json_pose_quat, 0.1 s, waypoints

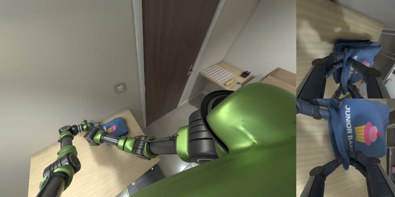R 503 143 956, 18 -36 -92, 1 -93 37, 4, tips 0 -9 143, 12 11 146, -12 12 146. L 616 164 956, -3 -53 -85, 10 -85 52, 2, tips 0 10 144, 12 -9 145, -12 -9 146. Base. Camera 101 -36 1817, 54 -32 -78, -50 -86 0
{"right": {"position": [0.503, 0.143, 0.956], "rotation": [0.185, 0.978, 0.022, 0.089], "gripper": 0.004, "thumb": [0.000, -0.009, 0.143], "index": [0.012, 0.011, 0.146], "middle": [-0.012, 0.012, 0.146]}, "left": {"position": [0.616, 0.164, 0.956], "rotation": [0.273, 0.960, 0.045, -0.030], "gripper": 0.002, "thumb": [0.000, 0.010, 0.144], "index": [0.012, -0.009, 0.145], "middle": [-0.012, -0.009, 0.146]}, "base": [0.000, 0.000, 0.000]}

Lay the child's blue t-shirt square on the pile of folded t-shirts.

{"right": {"position": [0.505, 0.144, 0.955], "rotation": [0.183, 0.979, 0.022, 0.088], "gripper": 0.000, "thumb": [0.000, -0.006, 0.141], "index": [0.012, 0.007, 0.144], "middle": [-0.012, 0.007, 0.144]}, "left": {"position": [0.618, 0.168, 0.956], "rotation": [0.263, 0.963, 0.045, -0.029], "gripper": 0.000, "thumb": [0.000, 0.006, 0.142], "index": [0.012, -0.007, 0.144], "middle": [-0.012, -0.006, 0.144]}}
